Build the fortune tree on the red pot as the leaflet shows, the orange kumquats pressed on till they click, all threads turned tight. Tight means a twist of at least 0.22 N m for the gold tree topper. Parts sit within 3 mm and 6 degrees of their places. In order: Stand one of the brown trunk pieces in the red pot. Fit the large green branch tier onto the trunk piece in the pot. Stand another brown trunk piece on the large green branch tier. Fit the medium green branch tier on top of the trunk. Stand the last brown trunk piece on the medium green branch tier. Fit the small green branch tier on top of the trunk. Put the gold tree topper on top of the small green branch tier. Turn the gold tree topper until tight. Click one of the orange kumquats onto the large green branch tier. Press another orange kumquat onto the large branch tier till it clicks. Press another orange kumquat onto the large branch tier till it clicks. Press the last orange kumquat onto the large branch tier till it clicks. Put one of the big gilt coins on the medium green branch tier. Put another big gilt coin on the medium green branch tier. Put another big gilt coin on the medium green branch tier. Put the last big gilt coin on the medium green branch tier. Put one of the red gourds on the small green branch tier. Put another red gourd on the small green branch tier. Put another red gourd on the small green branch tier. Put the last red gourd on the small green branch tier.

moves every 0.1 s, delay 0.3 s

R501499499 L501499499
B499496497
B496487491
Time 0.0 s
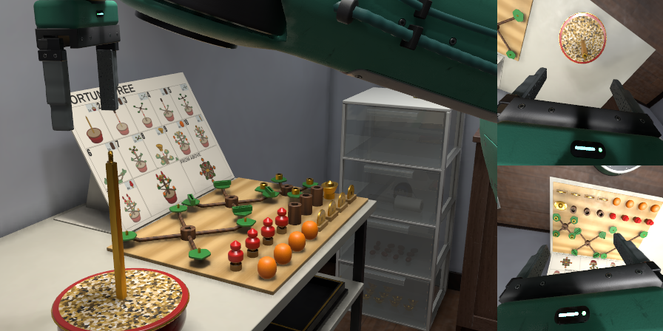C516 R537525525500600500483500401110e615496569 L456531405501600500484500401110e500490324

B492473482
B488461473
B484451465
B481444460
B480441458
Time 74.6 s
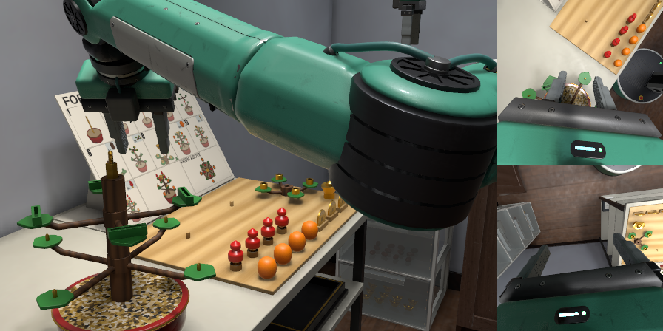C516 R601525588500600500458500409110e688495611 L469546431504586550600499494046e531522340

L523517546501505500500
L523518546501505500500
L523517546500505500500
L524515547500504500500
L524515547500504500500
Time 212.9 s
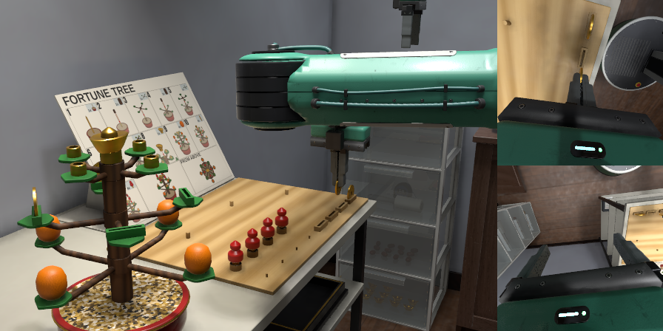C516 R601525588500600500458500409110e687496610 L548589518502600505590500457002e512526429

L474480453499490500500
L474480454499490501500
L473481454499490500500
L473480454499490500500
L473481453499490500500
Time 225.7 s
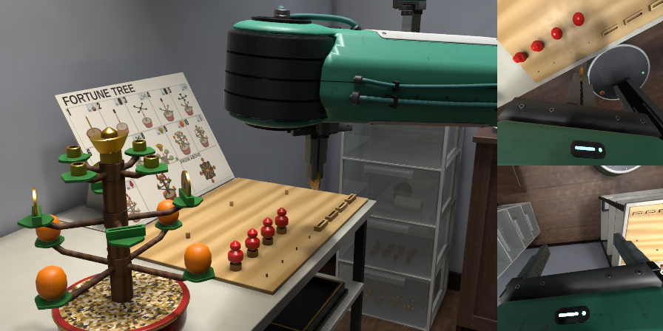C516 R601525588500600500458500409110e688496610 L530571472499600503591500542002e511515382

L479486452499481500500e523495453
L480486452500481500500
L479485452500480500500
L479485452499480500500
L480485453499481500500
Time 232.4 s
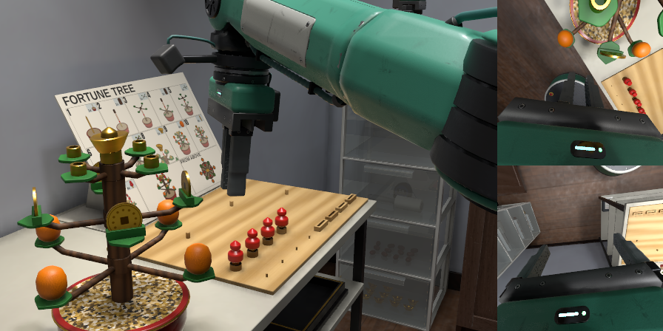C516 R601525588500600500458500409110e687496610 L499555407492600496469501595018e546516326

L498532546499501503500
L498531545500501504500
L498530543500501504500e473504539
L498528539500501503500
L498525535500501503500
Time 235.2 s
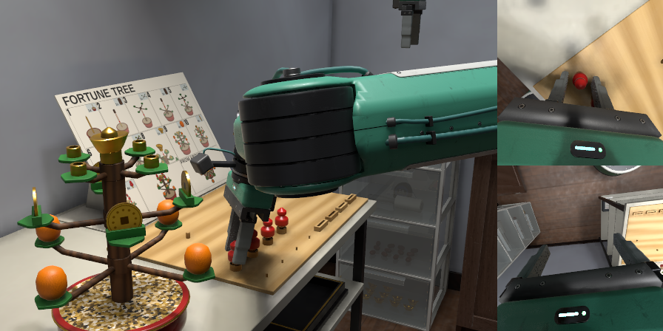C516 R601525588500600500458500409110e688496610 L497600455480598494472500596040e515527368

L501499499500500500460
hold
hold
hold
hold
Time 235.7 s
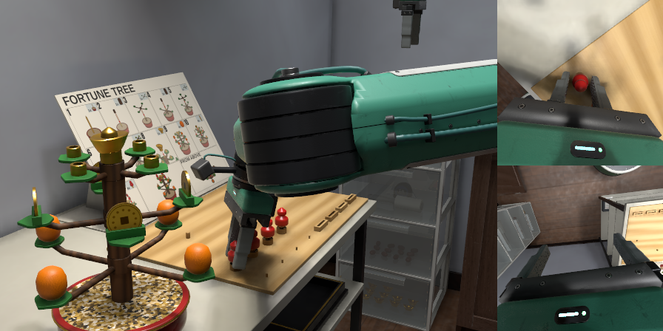C516 R601525588500600500458500409110e688496610 L497602455480598494472500596025e515527368

hold
L500491499
L499481499
L494469496500502500500
L487460492500505500500
L479455488500508500500
L473454486500511500500
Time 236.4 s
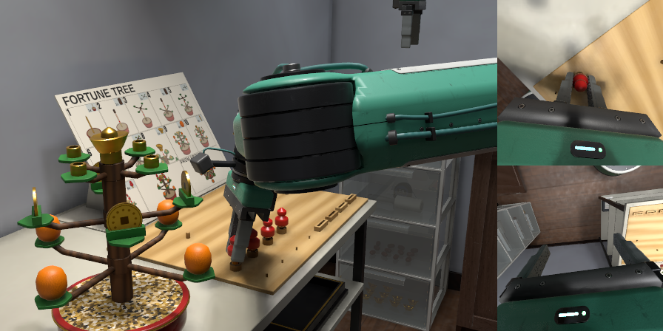C516 R601525588500600500458500409110e688496610 L497598455480598494472500596024e515526368

L470453485500512500500e507482486
L470453484500511500500e506482490
L470454482500511501500e506484491
L470455481500512501500e506487491
L469456479500512500500e505486494
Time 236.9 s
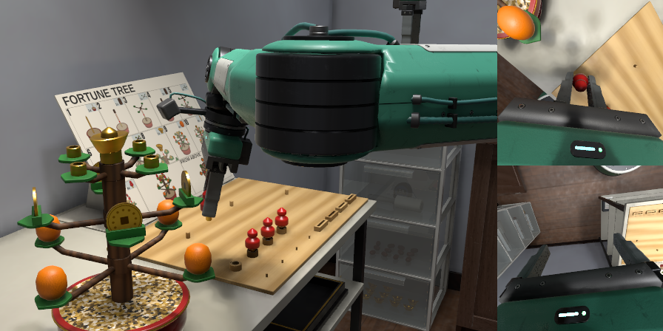C516 R601525588500600500458500409110e688496610 L487578450479598497485500599024e519517361

L469457478500511500500e504487496
L470458476499511500500
L470460473499512501500
L472465467500512501500
L474472462500511500500
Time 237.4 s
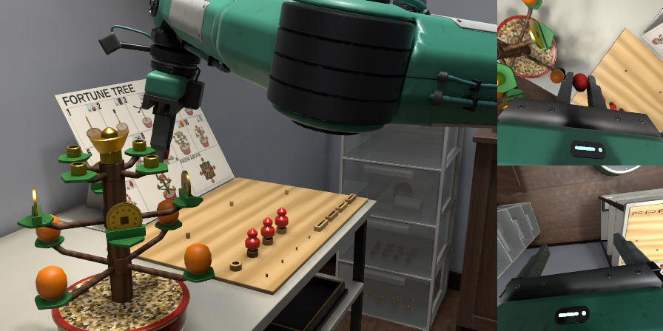C516 R601525588500600500458500409110e688496610 L470554440479598502507499600024e522509356

L480481460500510500500
L486489461500509500500
L493494465500507501500
L497497471500506501500
L500500478
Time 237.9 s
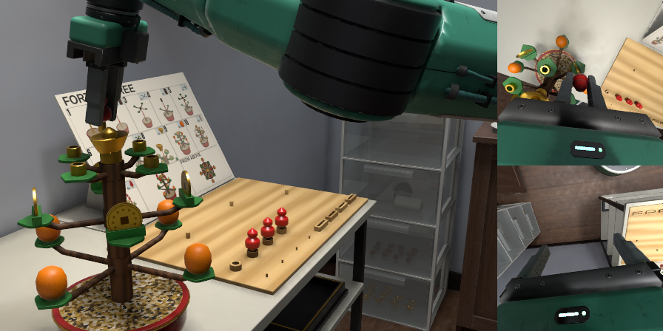C516 R601525588500600500458500409110e688496610 L454535422480598507529499596024e525506352

L501501485500502500500
L502500492
hold
hold
hold
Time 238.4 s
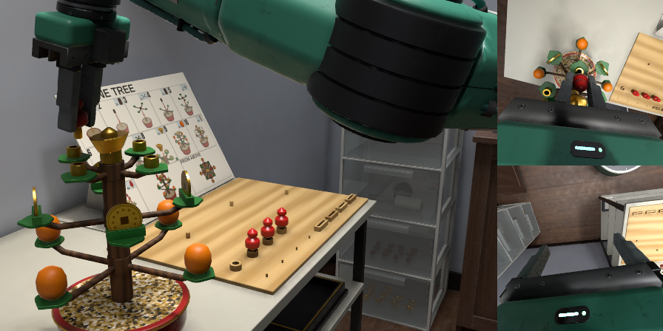C516 R601525588500600500458500409110e688496610 L452534408480598509538499593024e529508344

hold
L501499500
L501499501
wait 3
L498500501
L495501503
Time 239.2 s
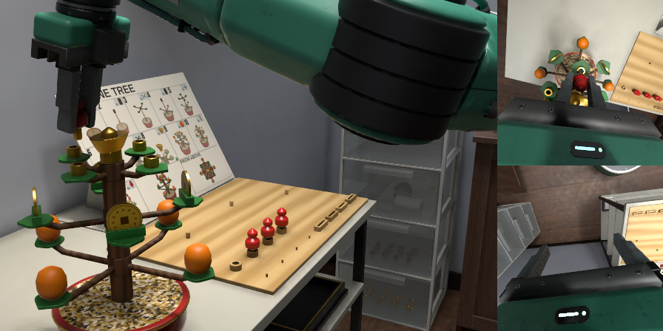C516 R601525588500600500458500409110e688496610 L452534407480598509538499592024e530508344

L495503503
L498504501
L501505500
L502505500
L501503500
hold
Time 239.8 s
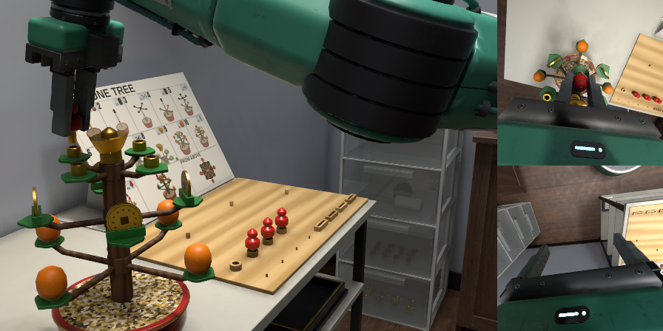C516 R601525588500600500458500409110e688496610 L450536408480598509538499592024e528509346

hold
hold
L501503499
L501506499
L501505500
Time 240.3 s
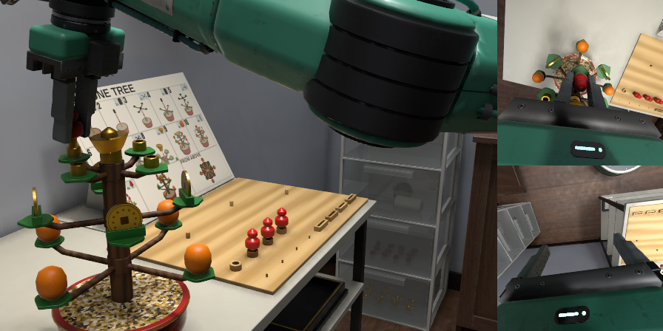C516 R601525588500600500458500409110e688496610 L450538408480598509538499592024e529509345

L501503500
hold
hold
L502499499500500500518
hold
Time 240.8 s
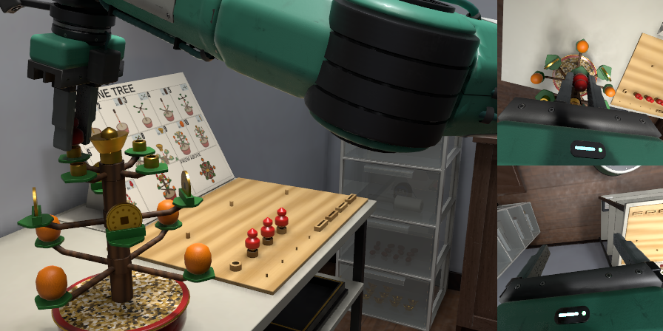C516 R601525588500600500458500409110e688496610 L450540409480598509538499592024e529510345

hold
hold
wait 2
L505491498499500499500e501493501
L511483497
L515477499499501498500
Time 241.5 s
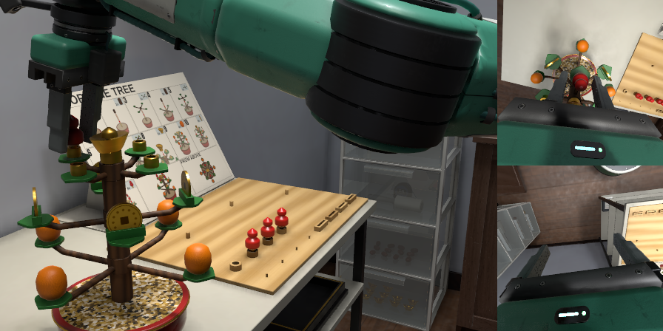C516 R601525588500600500458500409110e688496610 L450540408480598509538499592042e529510345

L517477502499501498500
L520478508499500497500
L524480515499500496500
L526487526498501495500
L528498534497502495500
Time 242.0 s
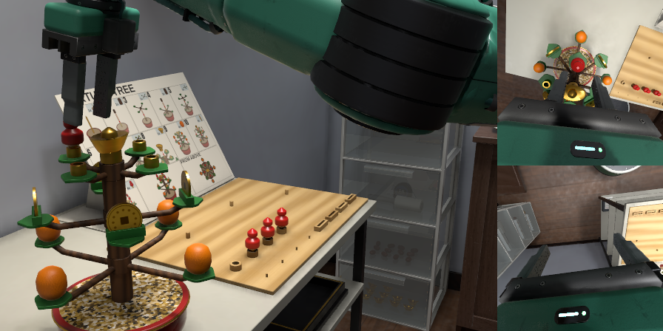C516 R601525588500600500458500409110e688496610 L455532408483598507539500592042e530507344

L527512539497502495500
L526524540498502494500
L525533536498502494500e489504516
L526537532498502494500
L526539530498502495500
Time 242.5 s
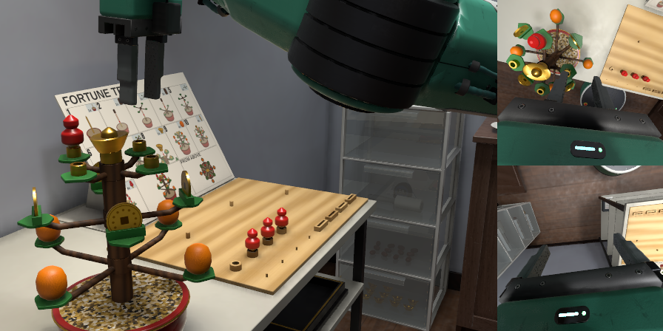C516 R601525588500600500458500409110e688496610 L470530425492600503541500591042e526504350

L525541528498501495500
L525541528498501494500
L525541528498502494500
L525541527498502495500
L524541527498501495500e489513522
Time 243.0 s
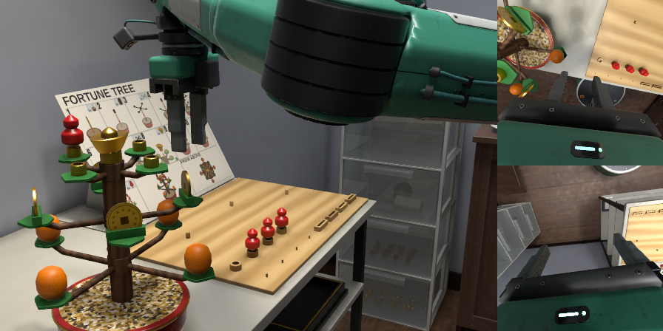C516 R601525588500600500458500409110e688496610 L483551442502600499544500590042e521508358

L524540526498501495500e489512525
L524539525498502495500
L522535523498502496500
L519531520498501496500
L516525516499500497500
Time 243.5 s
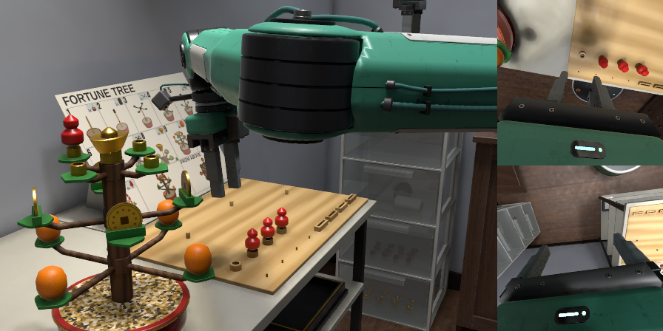C516 R601525588500600500458500409110e688496610 L495573457512599494546500589042e515515369

L513520512499500498500
L509515509500501498500
L506511506
L504505502
L502501500500500500500
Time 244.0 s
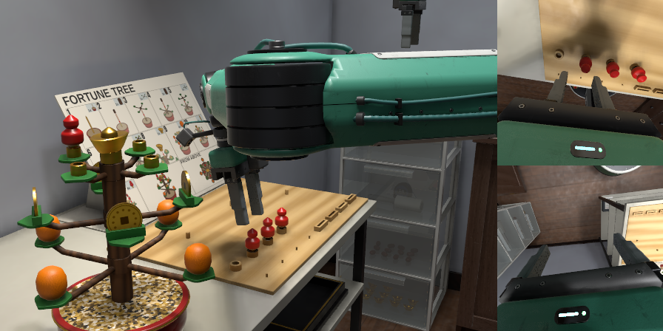C516 R601525588500600500458500409110e688496610 L504588466518598490548500588042e511522380

hold
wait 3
L500499498
hold
hold
L500499499
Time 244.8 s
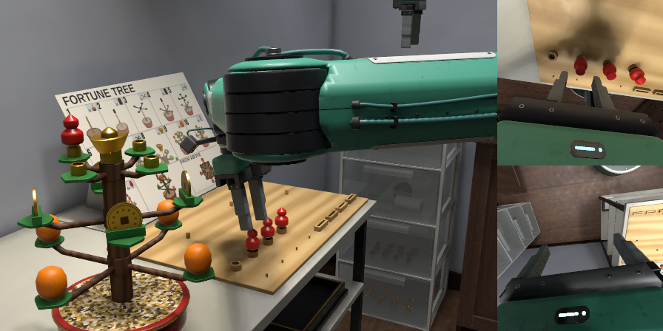C516 R601525588500600500458500409110e688496610 L505590468519598490548499588042e511524382

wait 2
L500517499
L500532500499500501500
L500530500
L500516500
L501506499
hold
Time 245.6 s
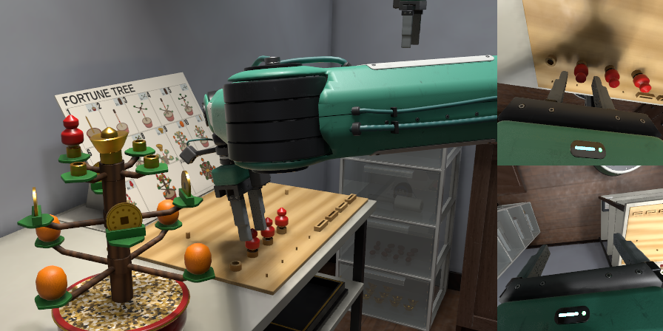C516 R601525588500600500458500409110e688496610 L505597467518598490548500588042e511527383

hold
L500499499500500500460
L500499499500500500460
L501499499500500500468
hold
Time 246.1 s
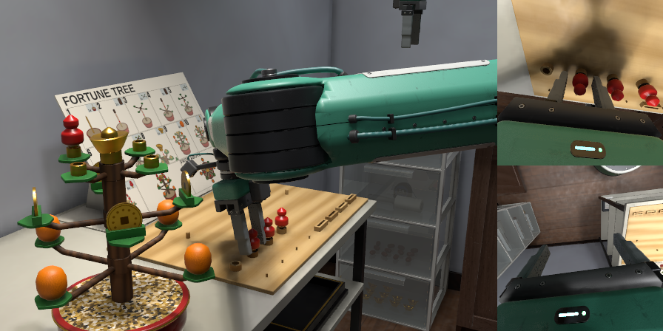C516 R601525588500600500458500409110e688496610 L505601468518598489548501588042e511529384

hold
hold
L500491499
L500481498501499500500e500490498
L497471494501495500500e501484492
L493466488500490500500
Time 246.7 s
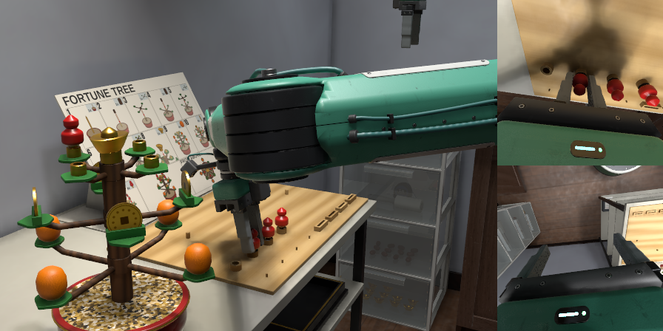C516 R601525588500600500458500409110e688496610 L505601468518598489548501588024e511529384

L489466483500485500500
L487469480500482500500
L487472479500481499500
L487472480500481500500
L487471481500481500500
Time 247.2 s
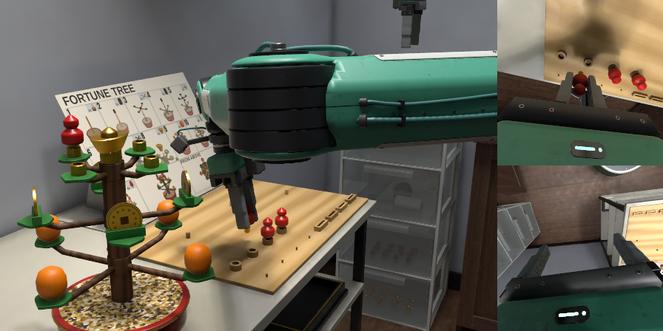C516 R601525588500600500458500409110e688496610 L502587464519598492536500593024e512522378

L488471482499481500500
L488471482499481500500
L488471481500480500500
L488472480500480500500
L487472481500481500500
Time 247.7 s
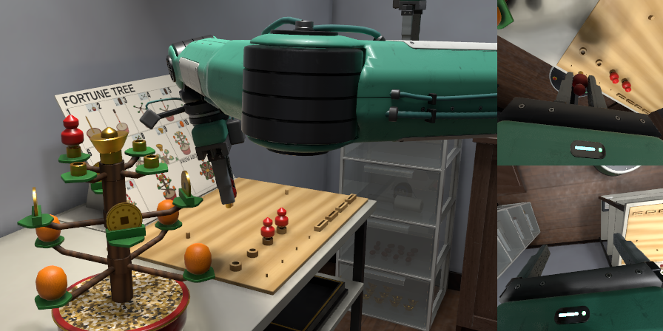C516 R601525588500600500458500409110e688496610 L495574454521598499505500600024e516517367

L487472481500481500500
L487472481500481500500e507489489
L488472481500481500500e507487490
L488472481500481500500e507490490
L488472482500481500500
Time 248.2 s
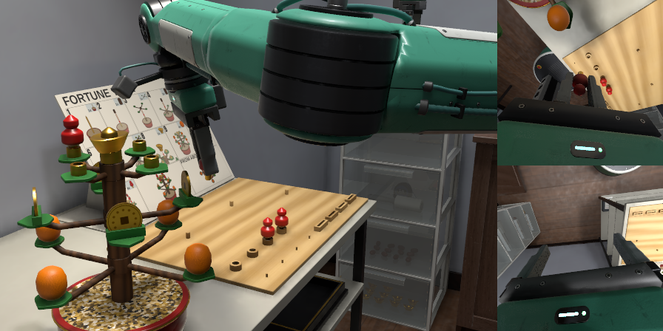C516 R601525588500600500458500409110e688496610 L487557444520598507465500594024e520512358

L487472482500481500500
L487472481500481500500
L486474479500480500500
L485478477499480501500
L484482475499481501500
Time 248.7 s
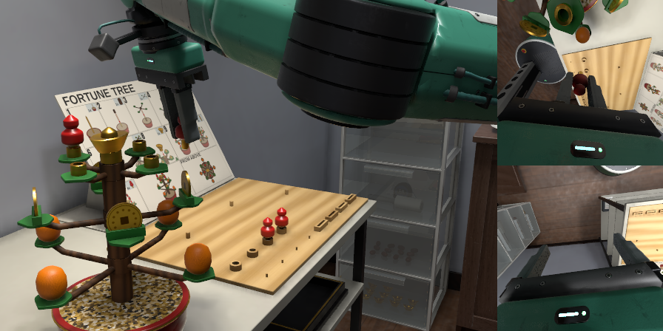C516 R601525588500600500458500409110e688496610 L480543434517598513435501576024e524507352

L485490476500484500500
L486497477500486500500
L489501482500490500500
L493502487500494500500
L497501493500497500500
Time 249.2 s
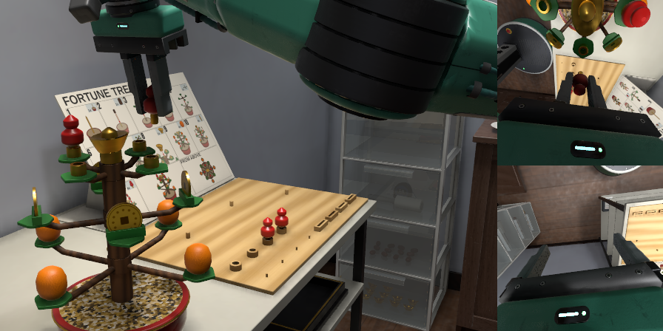C516 R601525588500600500458500409110e688496610 L472533422511598518413501549024e528505348

L500500498
hold
hold
hold
hold
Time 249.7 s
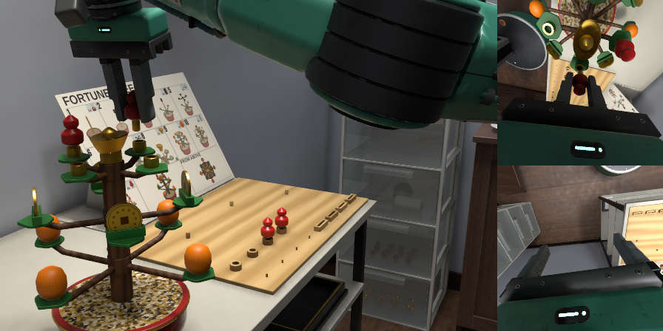C516 R601525588500600500458500409110e688496610 L468533416509598519408501539024e529506346

L502499500
L502499501
hold
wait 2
L502503498
L503508497
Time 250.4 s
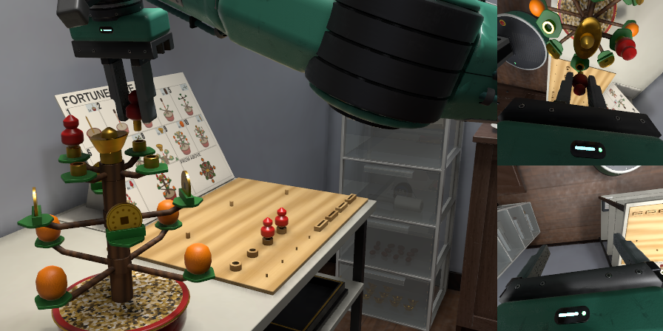C516 R601525588500600500458500409110e688496610 L469534417509598519408501540024e529506346

L503509497
L502507498
L501504499
hold
hold
hold
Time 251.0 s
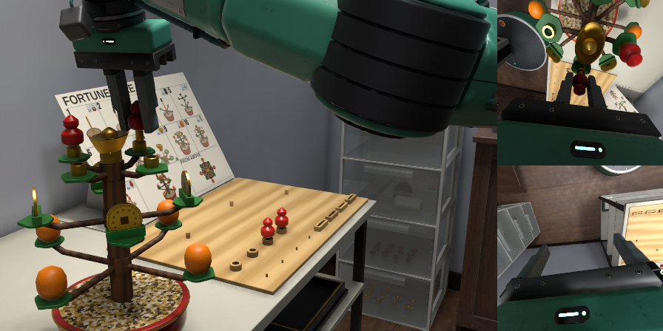C516 R601525588500600500458500409110e688496610 L469537416509598519408501540024e530507344

L501502500
L501505500
L501506500
L501503500
hold
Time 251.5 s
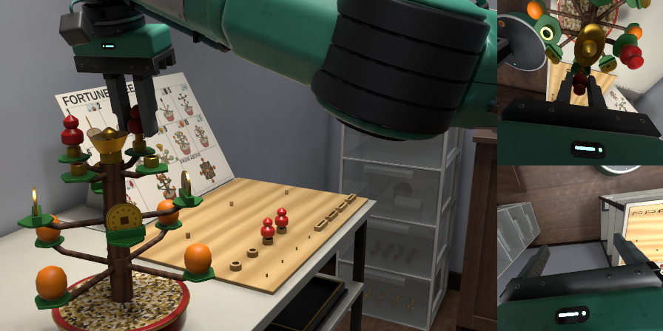C516 R601525588500600500458500409110e688496610 L469538416509598519408501540024e530508344

hold
L502500500500500500518
hold
L501499499
hold
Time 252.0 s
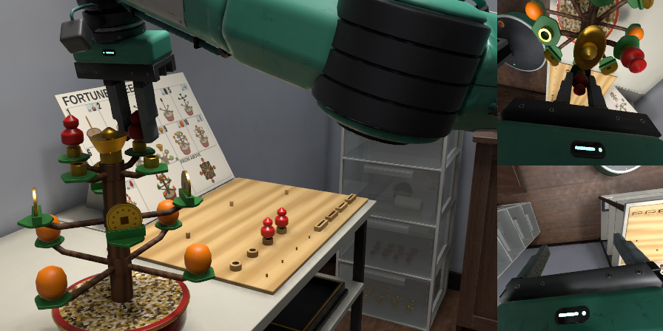C516 R601525588500600500458500409110e688496610 L469540416509598519408501540025e530508344

hold
hold
L505500508
L509501517e497497505
L514504525e495495508
L518507529
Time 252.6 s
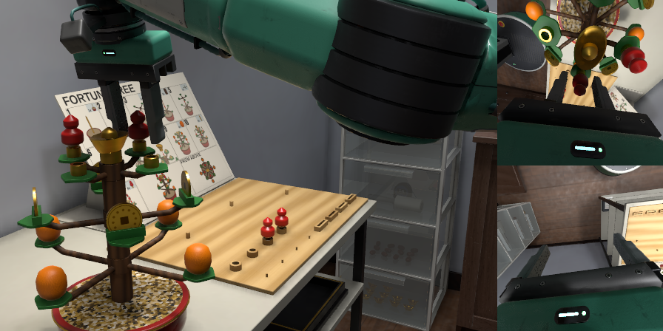C516 R601525588500600500458500409110e688496610 L469540416509598519408501540042e530508344

L524512532
L530518534
L533522534
L532524534500501500500
L529526534
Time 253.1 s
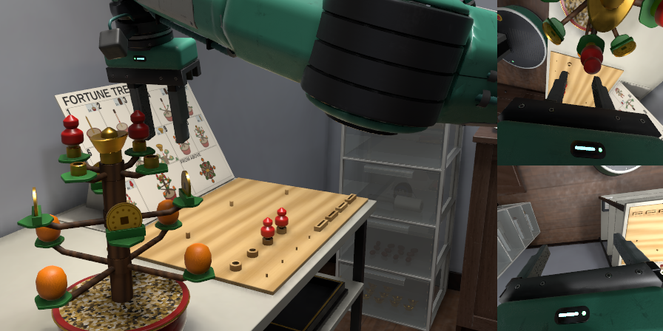C516 R601525588500600500458500409110e688496610 L477543429509598519408501540042e528508347

L526530534501502500500
L523532534501502500500e488505519
L522533534500502500497
L521532534500502500500
L521533534501502500500
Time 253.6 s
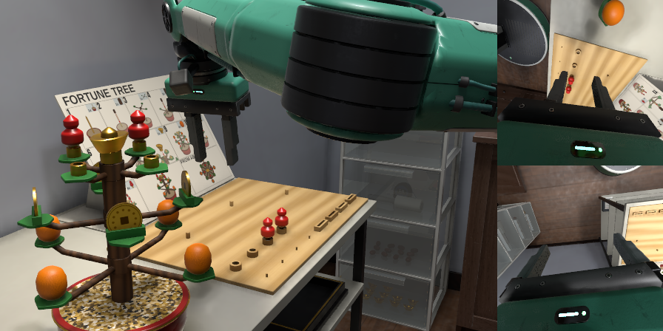C516 R601525588500600500458500409110e688496610 L491555446509598518409501540042e524511352

L520532533501502500500
L519531531500502500500
L517527527500502500500
L515524524
L513519520501501501500e493505522
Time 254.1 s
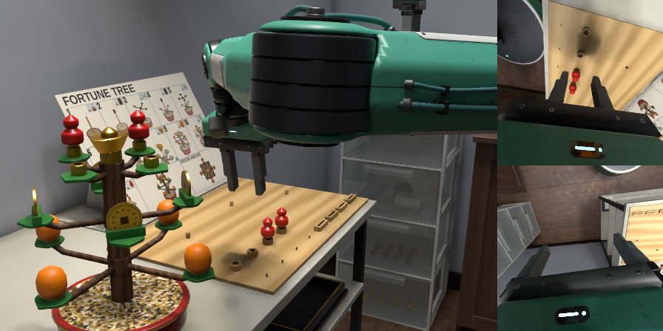C516 R601525588500600500458500409110e688496610 L503575466510598518410501544039e517515365

L511516516501502500500
L508511512
L505508508
L503503503
hold
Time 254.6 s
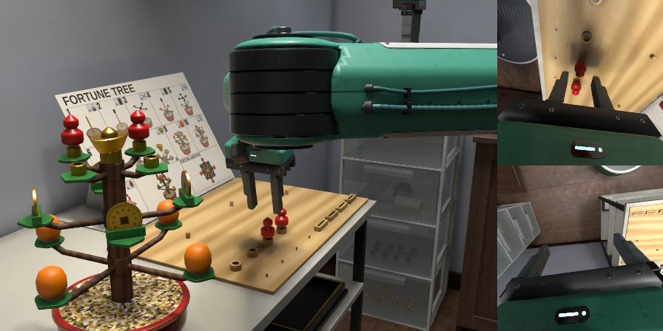C516 R601525588500600500458500409110e688496610 L510588479510598518412501547039e512519377

hold
hold
hold
L500500499
hold
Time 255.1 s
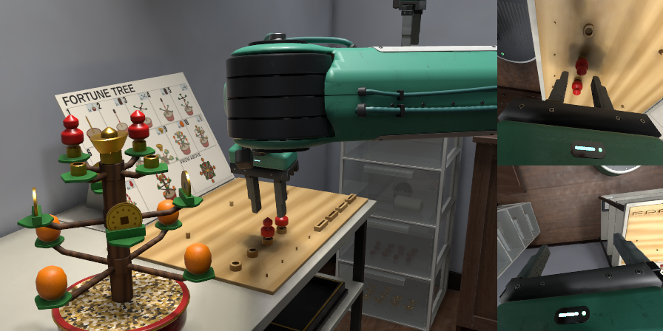C516 R601525588500600500458500409110e688496610 L512590481511598518412501547039e511520380

L499500498
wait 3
L501517500500500501500
L501532500
L501529500
L501515499
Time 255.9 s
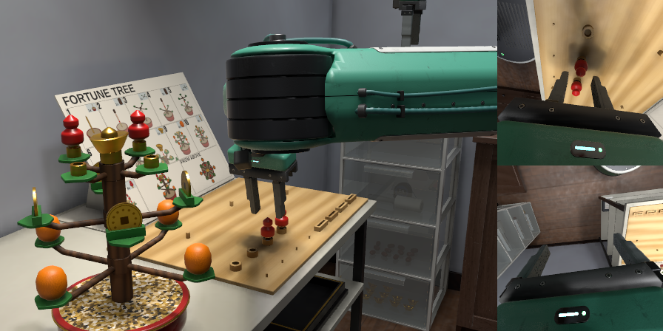C516 R601525588500600500458500409110e688496610 L511590481511598518412501547039e512521380

L501505499
hold
hold
L500500499500500500461
hold
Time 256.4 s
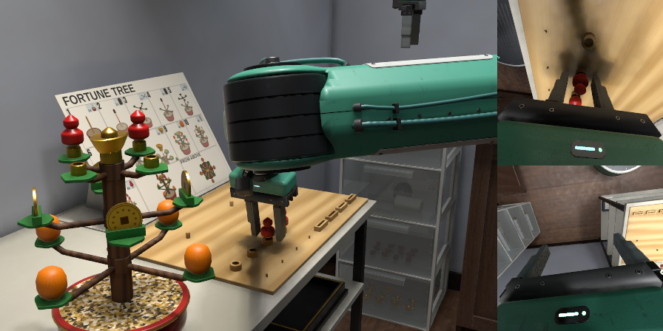C516 R601525588500600500458500409110e688496610 L512601481510598518412500547039e511526381

hold
hold
hold
hold
hold
